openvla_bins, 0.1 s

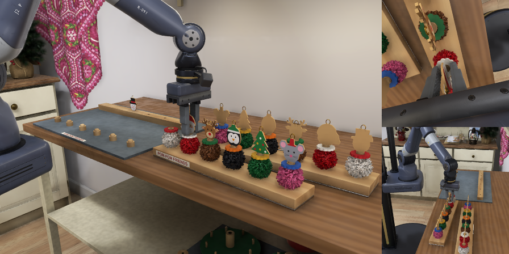R -3 3 872, 1 96 29, -71 21 -67, 20. Base. Camera 348, -3 -96 -29

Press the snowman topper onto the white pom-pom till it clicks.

128 120 125 128 128 128 47 128 128 128
